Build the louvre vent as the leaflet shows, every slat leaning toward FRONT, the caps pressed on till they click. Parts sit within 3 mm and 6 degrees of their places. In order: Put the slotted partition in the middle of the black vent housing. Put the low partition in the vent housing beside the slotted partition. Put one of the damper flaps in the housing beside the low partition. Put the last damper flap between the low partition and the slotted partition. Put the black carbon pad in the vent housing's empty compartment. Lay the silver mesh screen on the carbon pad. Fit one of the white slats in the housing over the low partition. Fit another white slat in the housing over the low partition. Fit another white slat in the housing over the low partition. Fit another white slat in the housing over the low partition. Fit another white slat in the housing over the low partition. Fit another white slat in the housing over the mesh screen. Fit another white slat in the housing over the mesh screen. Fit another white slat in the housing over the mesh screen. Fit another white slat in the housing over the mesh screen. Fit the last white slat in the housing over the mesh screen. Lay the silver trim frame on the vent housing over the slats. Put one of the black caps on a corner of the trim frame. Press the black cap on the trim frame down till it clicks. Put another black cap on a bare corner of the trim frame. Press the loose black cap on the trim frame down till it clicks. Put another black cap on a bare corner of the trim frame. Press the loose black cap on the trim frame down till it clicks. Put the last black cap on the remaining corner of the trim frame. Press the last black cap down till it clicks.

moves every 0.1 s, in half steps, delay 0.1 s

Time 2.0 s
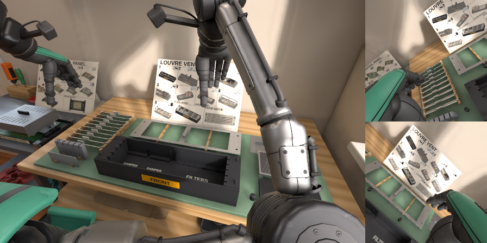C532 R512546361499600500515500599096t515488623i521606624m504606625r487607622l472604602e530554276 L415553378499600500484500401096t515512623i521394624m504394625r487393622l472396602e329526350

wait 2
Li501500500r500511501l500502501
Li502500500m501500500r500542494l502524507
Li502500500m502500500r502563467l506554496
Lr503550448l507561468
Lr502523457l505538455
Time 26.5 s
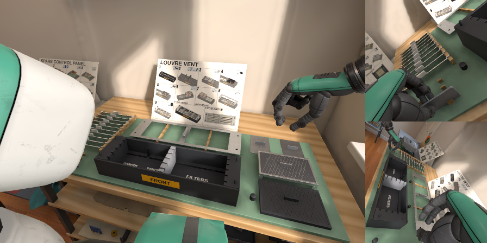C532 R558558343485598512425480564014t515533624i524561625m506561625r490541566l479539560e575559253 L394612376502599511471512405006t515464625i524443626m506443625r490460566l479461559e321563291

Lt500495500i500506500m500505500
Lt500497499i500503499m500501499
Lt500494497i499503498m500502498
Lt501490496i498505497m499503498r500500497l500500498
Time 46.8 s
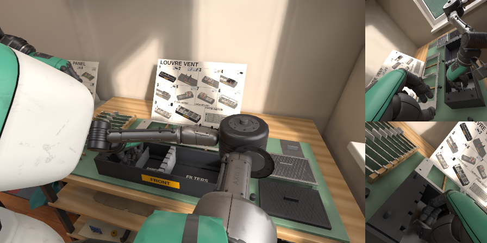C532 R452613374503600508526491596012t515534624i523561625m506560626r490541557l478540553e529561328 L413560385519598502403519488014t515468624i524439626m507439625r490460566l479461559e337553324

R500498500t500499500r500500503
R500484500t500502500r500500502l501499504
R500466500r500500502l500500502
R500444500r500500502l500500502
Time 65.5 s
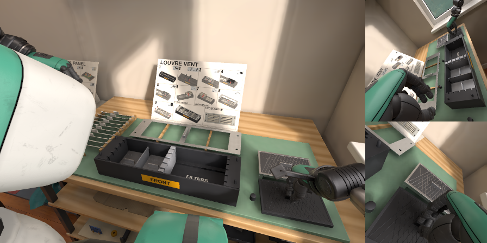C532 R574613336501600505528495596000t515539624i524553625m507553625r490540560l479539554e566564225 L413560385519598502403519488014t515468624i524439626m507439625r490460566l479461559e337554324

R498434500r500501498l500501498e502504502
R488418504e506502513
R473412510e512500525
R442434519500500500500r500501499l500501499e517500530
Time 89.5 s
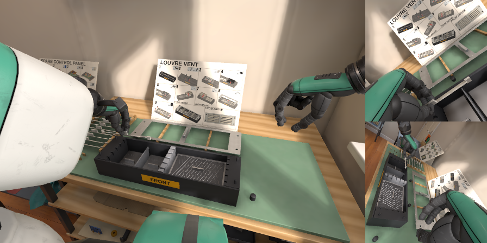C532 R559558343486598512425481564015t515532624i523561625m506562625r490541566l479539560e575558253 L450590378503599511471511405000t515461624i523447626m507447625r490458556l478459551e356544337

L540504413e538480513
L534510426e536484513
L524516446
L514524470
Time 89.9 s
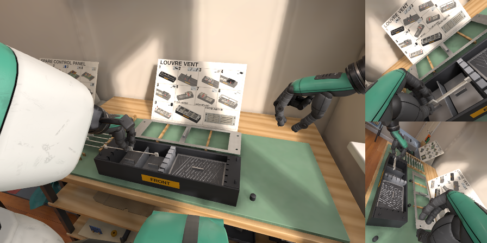C532 R559558343486598512425481564015t515532624i523561625m506562625r490541566l479539560e575558253 L458591361503599511471511405000t515461624i523447626m507447625r490458556l478459551e363540340

L506526487
L501514496
L500502498
hold
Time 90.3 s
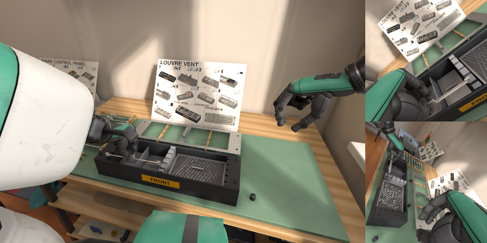C532 R559558343486598512425481564015t515532624i523561625m506562625r490541566l479539560e575558253 L459595358503599510471510405000t515461624i523447626m507447625r490458556l478459551e366541341

hold
L502498500503500506500
L504500501503498510500
L504502499
L502506500
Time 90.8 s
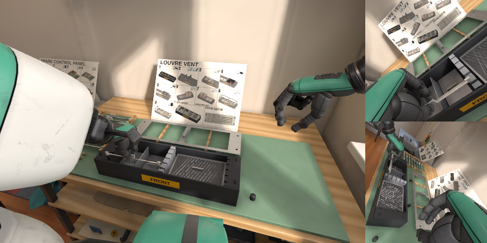C532 R559558343486598512425481564015t515532624i523561625m506562625r490541566l479539560e575558253 L460595358499599511471511405000t515461624i523447626m507447625r490458556l478459551e368540342

L500508500i499508497m498508496r500499499
L498508500
L498504500502500500500
hold
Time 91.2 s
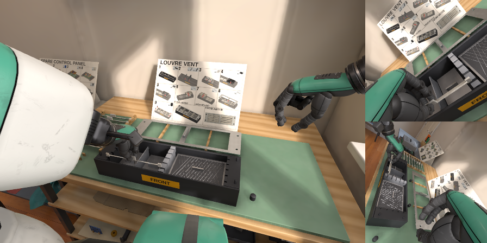C532 R559558343486598512425481564015t515532624i523561625m506562625r490541566l479539560e575558253 L460597358498599511471511405000t515461624i525447626m506447625r490457556l478458551e369540342

hold
L500502500
L500506500
L500512500
L500514500
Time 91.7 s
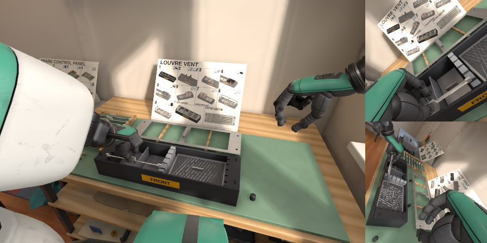C532 R559558343486598512425481564015t515532624i523561625m506562625r490541566l479539560e575558253 L460598358499599512471511405000t515461624i525447626m506447625r490457556l478458551e369541342

L500514500
L500514500
hold
L500502500500500502500
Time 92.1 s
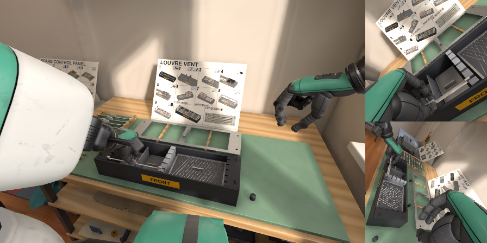C532 R559558343486598512425481564015t515532624i523561625m506562625r490541566l479539560e575558253 L460601358499599512471511405000t515461624i525447626m506447625r490457556l478458551e370542343

hold
hold
Lt501493498i499504499m500504498
Lt501500500i500500501m500501500
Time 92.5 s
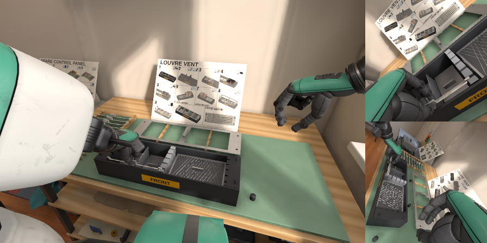C532 R559558343486598512425481564015t515532624i523561625m506562625r490541566l479539560e575558253 L460601358498599512471511405000t515461624i525447626m506447625r490457556l478458551e370542343

Lt500501500i500499500m500499500
Lt500502500i500498499m500498500
Lt500502500m500498499
L500502498t500503500i500495500m500497500
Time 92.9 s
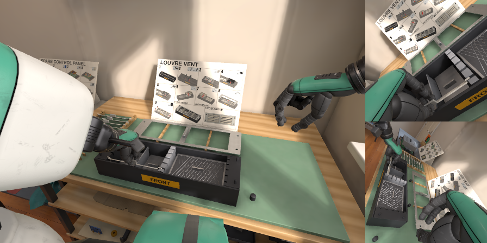C532 R559558343486598512425481564015t515532624i523561625m506562625r490541566l479539560e575558253 L460601358498599512471511405002t515462624i525446627m506445626r490457556l478458551e370542343

Lt500506500i500494500m500497500
Lt500507500i500497500
Lt500508501
hold
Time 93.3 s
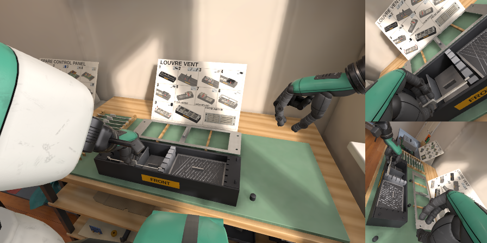C532 R559558343486598512425481564015t515532624i523561625m506562625r490541566l479539560e575558253 L460601358498599512471511405006t515463623i525441626m506442626r490457556l478458551e370542343

L500490498t500508502
L500476498t500509502
L493464509t500504502i500499500m500499500r500501501l500501501
L486460528500500498500t500497500i499499500r500501502e478486485
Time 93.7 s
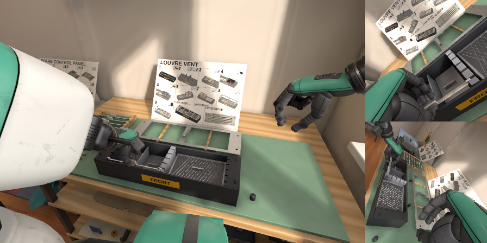C532 R559558343486598512425481564015t515532624i523561625m506562625r490541566l479539560e575558253 L460599358498599512471511405014t515470624i525441626m506442626r490457556l478458551e370542343

L473466552t500495500m500499500r500502506l501502505e461492482
L461480579498500498500r500501504l501501504e453504481
L451494594498500498500
L448496601r500502503l500500502
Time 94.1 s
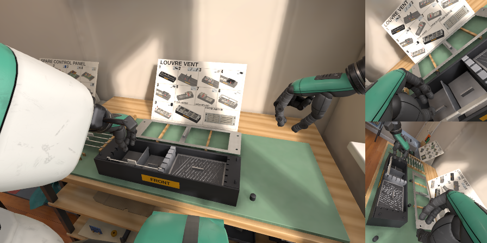C532 R559558343486598512425481564015t515532624i523561625m506562625r490541566l479539560e575559253 L455593369498599511471510405012t515467625i524440626m506441626r490459561l479461555e363541340

L448498601500500498500r500502503
L450498598r500501503l500500502
L450498598r500500502l500500502e483510492
L450498600502500498500e492510497
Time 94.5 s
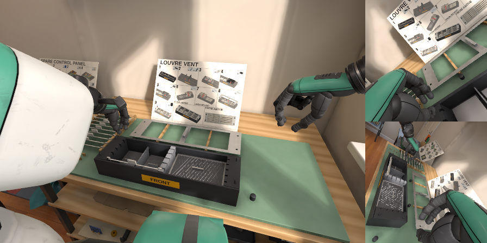C532 R559558343486598513425481564015t515532624i523561625m506562625r490541566l479539560e575558253 L444593390499599510471509405011t515466625i524440626m506440626r490461564l478461557e355545337

L450496600r500499501l501500502e496512501
L452498600502500498500r500499501e505510505
L452498600r500499501e514508510
L452498598500500498500e520512515
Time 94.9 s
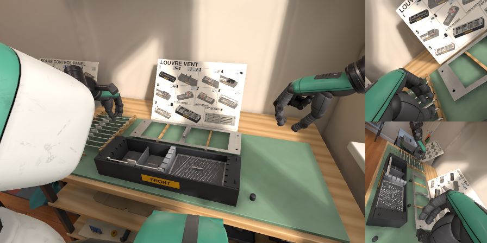C532 R559558343486598513425481564015t515532624i523561625m506562625r490541566l479539560e575558253 L433593412500600510471509405011t515466625i524440626m506440626r490460565l479461559e355547337

L452498598e527514518
L452498600502502498500e533512519
L454502598e544512524
L459514589
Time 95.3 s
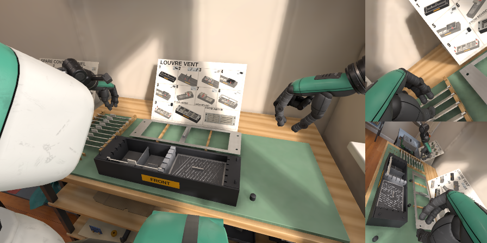C532 R559558343486598512425481564015t515532624i523561625m506562625r490541566l479539560e575559253 L423593434500600509471508405011t515466625i524440626m506440626r490460566l479461560e361550341

L470534569
L482550543502500498500
L491554522
L499548508
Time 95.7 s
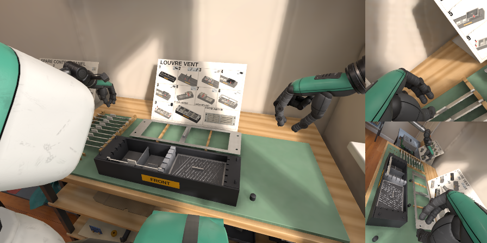C532 R559558343486598512425481564015t515532624i523561625m506562625r490541566l479539560e575559253 L415600449501600509471508405011t515466625i524440626m506440626r490460566l479461560e370555346

L500530502
L502514500
hold
hold
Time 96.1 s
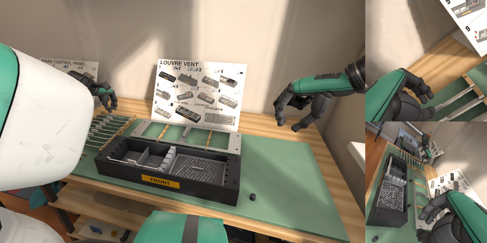C532 R559558343486598512425481564015t515532624i523561625m506562625r490541566l479539560e575559253 L415607450502600509471509405011t515466625i524440626m506440626r490460566l479461560e370559346

hold
L500510498
L498522498
L498528500
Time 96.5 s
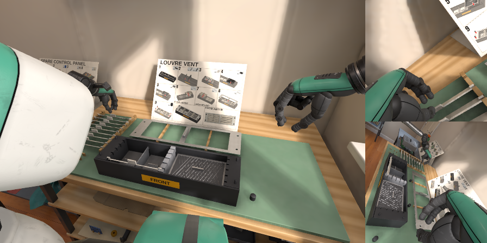C532 R559558343486598512425481564015t515532624i523561625m506562625r490541566l479539560e575559253 L415608450502600509471509405011t515466625i524440626m506440626r490460566l479461560e370559346

L500526500
L500518500
L500512500
hold
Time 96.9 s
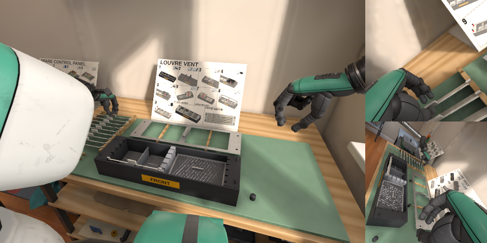C532 R559558343486598512425481564015t515532624i523561625m506562625r490541566l479539560e575559253 L415613450502600509471509405011t515466625i524440626m506440626r490460566l479461560e370561346

hold
hold
Lt500494500i500507500m500505500
hold
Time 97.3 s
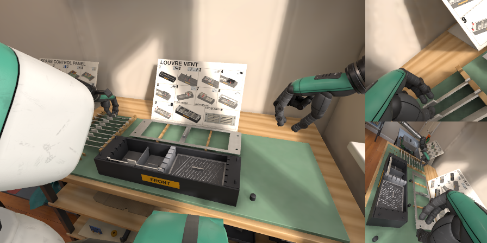C532 R559558343486598512425481564015t515532624i523561625m506562625r490541566l479539560e575559253 L415614450502600509471509405011t515466625i524440626m506441626r490460566l479461560e371562346

Lt500494499i500508499m500506499
Lt500496499i499505499m500506499
Lt500493498m500502499
Lt501487496i498506498m500503498r500500497l500500497
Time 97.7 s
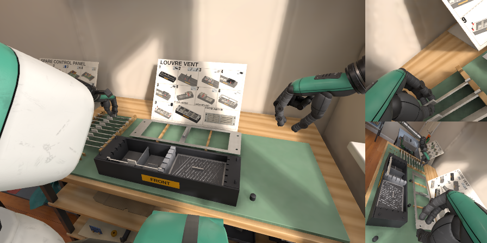C532 R559558343486598512425481564015t515532624i523561625m506562625r490541566l479539560e575559253 L415614450502600509471509405001t515463625i524447626m506447626r490460566l479461560e371562346

L500490500t502483494i498507497m500505497
L500476498r500500497e498482498
L500456498t502484494i498509497m499507497r500500497l501499498
L500436498l501499498
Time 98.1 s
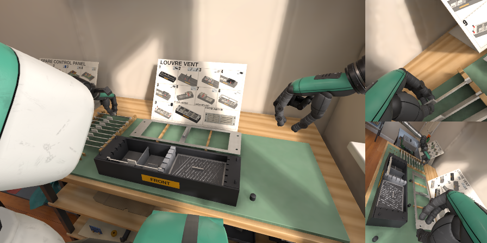C532 R559558343486598512425481564015t515532624i523561625m506562625r490541566l479539560e575559253 L415610450502600509471509405000t515460624i524447626m507446625r490460563l479460557e370560346

L504422489r500500497l501499498
L514412474r500500497l500500498
L527426448
L543458421r500499497l500500498e454466476
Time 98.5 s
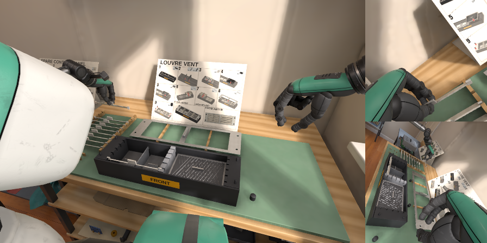C532 R559558343486598512425481564015t515532624i523561625m506562625r490541566l479539560e575559253 L417594446502600510471510405000t515461624i524447626m506446625r490460559l479459554e368554345

L551486406500500502500
L554498399
L554504399r499499499l500499499
L554504401
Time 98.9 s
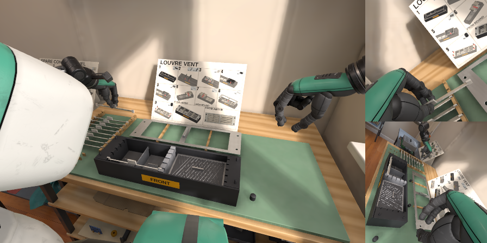C532 R559558343485598512425481564015t515532624i523561625m506562625r490541566l479539560e575558253 L428590426501599511471511405000t515461624i524447626m506446625r490459557l479459552e359548340

L556502399498500502500e486484488
L556502399r500498499l500500499e497478492
L556502399
L556502399
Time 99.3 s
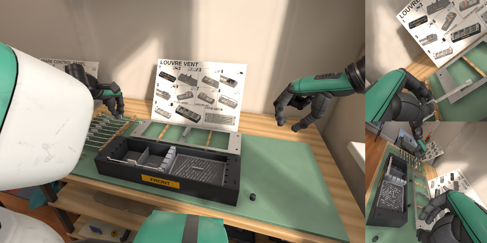C532 R559558343486598512425481564015t515532624i523561625m506562625r490541566l479539560e575558253 L439590405500599512471511405000t515461624i524447626m506446625r490457556l478458551e355545337

L556504399498500502500
L556504399
Re500502500 L554502401e532478511
L553502405e536474511
